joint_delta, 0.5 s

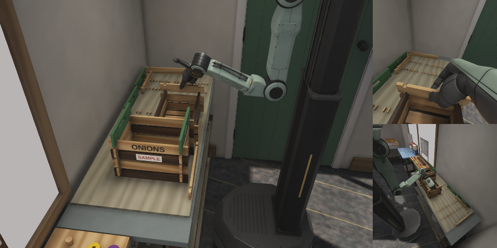R joints -7 -7 124 -46 -100 101, 486 -110 183, 45 -11 -89, -18 -98 3, 0, tips 19 44 148, 22 67 150, 8 52 78, -13 45 71. Torso joints 787. Base. Camera 294 1272 948, 10 -81 -58, -99 -12 -1

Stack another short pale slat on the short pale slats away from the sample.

R500495485502514514500t502515495i502486495m500500500r500500500 B500500500
